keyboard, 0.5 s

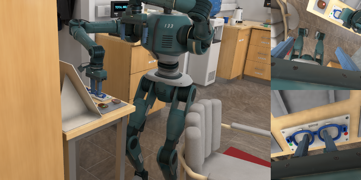R -173 542 1366, -1 100 0, -75 -1 66, 37. L 4 260 1359, 0 100 0, -85 0 53, 110. Base. Camera 564, 2 36 93, 100 -5 0

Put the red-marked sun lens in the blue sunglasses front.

R> d31 r33 s28 e25 z15
